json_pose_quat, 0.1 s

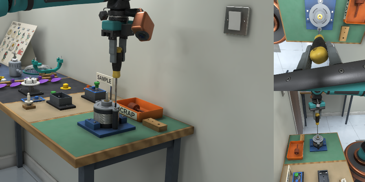R 646 -158 257, 0 0 -100, 100 -7 0, 33. Camera -278 -803 442, 83 51 -25, 53 -85 4
{"arm": {"position": [0.646, -0.158, 0.257], "rotation": [0.001, -0.733, -0.681, 0.001], "gripper": 0.033}}

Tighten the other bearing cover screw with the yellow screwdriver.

{"arm": {"position": [0.648, -0.157, 0.256], "rotation": [-0.002, -0.483, -0.876, -0.001], "gripper": 0.023}}
